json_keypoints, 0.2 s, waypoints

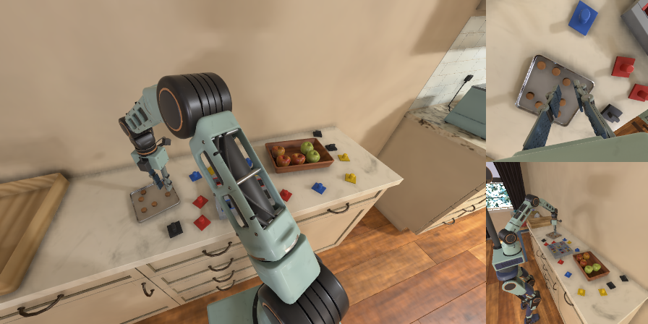R 547 274 71, 0 0 -100, -50 -87 0, 30. Base. Camera -1 110 637, 70 -22 -68, -30 -95 0
{"arm": {"points": [546.9, 273.6, 191.3, 559.1, 295.2, 71.3, 534.4, 252.1, 71.3]}, "base": [0.0, 0.0, 0.000]}

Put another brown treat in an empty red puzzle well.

{"arm": {"points": [546.9, 273.4, 185.8, 559.1, 295.1, 65.8, 534.5, 252.0, 65.8]}, "base": [-0.1, -0.2, 0.000]}
